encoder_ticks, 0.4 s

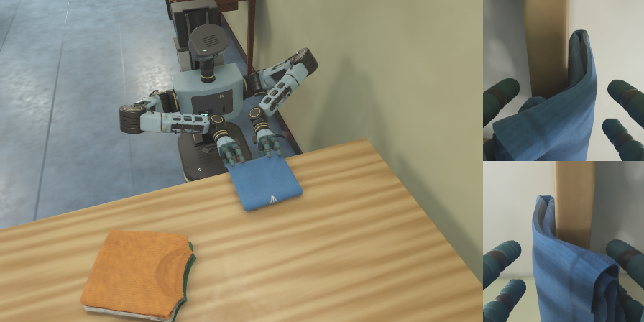R joints 123 26 -108 119 -155 79 105, 565 -18 795, 99 10 -3, -3 0 -100, 66, tips 19 -41 131, 19 42 131, -19 40 131, -19 -41 131. L joints 147 37 -134 127 -157 61 118, 575 113 797, 99 -11 -3, 3 0 100, 69, tips 18 43 131, 19 -42 131, -19 -42 131, -19 42 131. Torso joints 247. Base. Camera 1091 -178 1567, -57 19 -80, 30 95 1
3449,2348,824,3401,279,2944,3243,66,19,-41,131,19,42,131,-19,40,131,-19,-41,131,3718,2463,526,3496,257,2747,3390,69,18,43,131,19,-42,131,-19,-42,131,-19,42,131,247,0,0,2048

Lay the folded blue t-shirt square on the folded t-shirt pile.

3460,2351,837,3403,310,2942,3227,52,19,-35,131,19,34,131,-19,33,131,-19,-34,131,3713,2499,569,3521,297,2761,3339,57,18,36,131,19,-33,131,-19,-33,130,-19,33,131,247,0,0,2048
